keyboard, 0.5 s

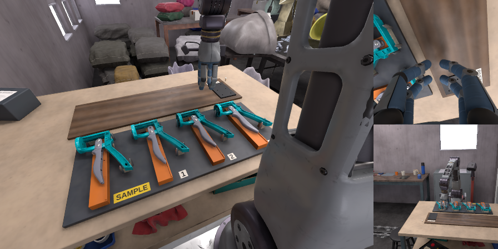R 72 272 524, 0 100 0, -6 0 100, 15, tips 19 -16 147, 18 15 147, -18 16 147, -18 -16 147. Base. Head -22 42. Camera 359, 0 68 74, 100 0 0

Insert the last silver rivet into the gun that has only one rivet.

> d72 r1 w92 e8
